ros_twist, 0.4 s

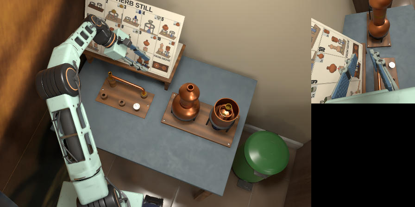R 620 -13 243, 1 -65 -76, -100 0 -1, 41. Base. Camera -2 -159 1416, 36 6 -93, 16 -99 0

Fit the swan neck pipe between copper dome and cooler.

twist: {linear: {x: -0.045, y: 0.176, z: -0.145}, angular: {x: 0.02, y: 0.00, z: -0.35}}
gripper: {position: 0.041}
cmd_vel: {linear: {x: 0.000, y: 0.000}, angular: {z: 0.000}}
